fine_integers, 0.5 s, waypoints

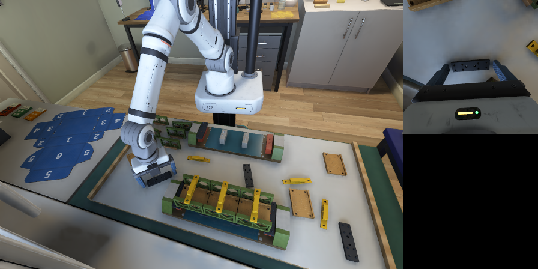R 611 -159 26, 0 -1 -100, -57 82 0, 105. Camera 926 112 599, -67 -19 -72, -18 98 -10
61095,-15937,2649,9405,-29965,83,10531

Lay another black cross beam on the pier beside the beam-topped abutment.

61130,-15976,2471,9409,-29969,89,8131
